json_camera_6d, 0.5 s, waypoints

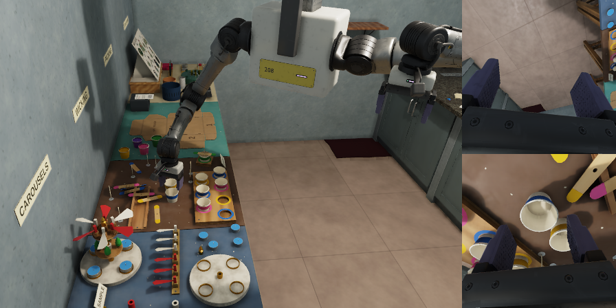R -249 123 1525, -3 85 53, -95 -19 25, 67. L 421 -105 903, -3 85 53, -88 -27 39, 94. Base. Camera 1000, 3 -85 -53
{"right": {"position": [-0.249, 0.123, 1.525], "rotation": [-0.311, 0.493, -0.813, -0.950, -0.186, 0.251], "gripper": 0.067}, "left": {"position": [0.421, -0.105, 0.903], "rotation": [-0.470, 0.453, -0.758, -0.882, -0.268, 0.387], "gripper": 0.094}, "base": [0.000, 0.000, 0.000]}

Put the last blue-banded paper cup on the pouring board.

{"right": {"position": [-0.250, 0.138, 1.534], "rotation": [-0.314, 0.492, -0.812, -0.949, -0.188, 0.252], "gripper": 0.068}, "left": {"position": [0.421, -0.105, 0.903], "rotation": [-0.470, 0.453, -0.758, -0.882, -0.269, 0.386], "gripper": 0.094}, "base": [0.000, 0.000, 0.000]}
